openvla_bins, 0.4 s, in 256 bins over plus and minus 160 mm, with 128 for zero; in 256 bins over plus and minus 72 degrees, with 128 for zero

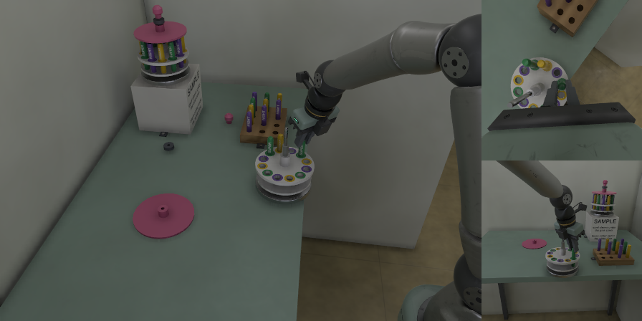R 159 -52 1093, -16 56 82, 85 -33 40, 15. Base. Camera 767, -2 -78 -62

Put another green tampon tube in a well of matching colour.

128 128 128 128 128 128 61 128 128 128
